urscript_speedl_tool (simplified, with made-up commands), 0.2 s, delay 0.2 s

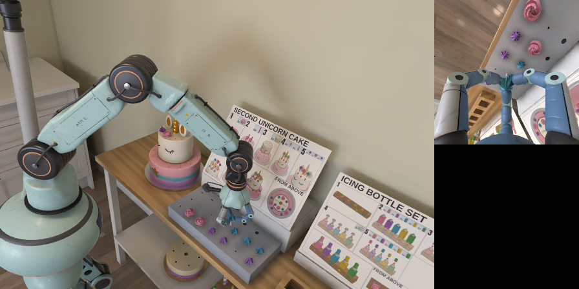R 108 741 703, 1 100 1, 67 -1 74, 23, tips 0 -20 132, 17 10 131, -17 9 131. Base. Camera 845, 5 54 84, 100 -8 0

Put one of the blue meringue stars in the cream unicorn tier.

speedl(in_tool([0.255, 0.082, -0.076, -0.04, 0.03, -0.11]), a=5)
rq_move(241)
set_thumb([0.000, 0.000, 0.000])
set_index([0.000, 0.000, 0.000])
set_middle([0.000, 0.000, 0.000])
set_base([0.000, 0.000, 0.00])
